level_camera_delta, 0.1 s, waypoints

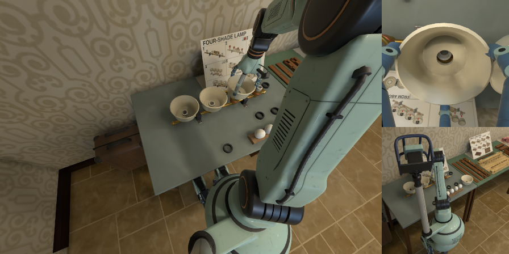R 248 455 483, 0 100 -1, -100 0 7, 128, tips 0 -74 147, 60 34 147, -63 35 147. Base. Head -22 62. Camera 625, 0 88 47, 100 0 0

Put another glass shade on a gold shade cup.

R501510500500500500485t500535502i458474497m544472498 B500500500 E502499
